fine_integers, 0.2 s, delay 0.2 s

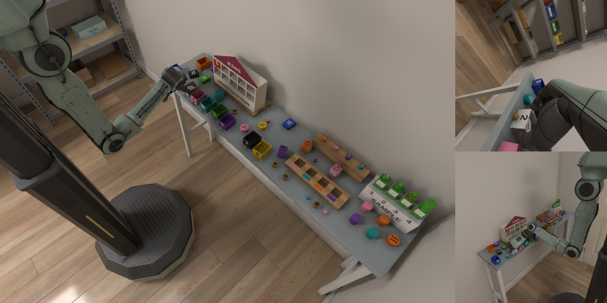R 544 167 44, 53 -3 -85, 5 100 0, 35, tips 20 19 149, 20 93 150, 8 52 90, -13 49 79. Base. Camera 72 -767 1008, 34 44 -83, 77 -63 -2
54354,16682,4435,681,25863,-172,3480,1968,1907,14852,1977,9349,14983,819,5245,8953,-1342,4856,7937,0,0,0

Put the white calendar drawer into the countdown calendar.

54340,16684,3999,686,25854,-165,3512,1976,1838,14850,1981,9396,14980,820,5241,8912,-1344,4848,7862,0,0,-2
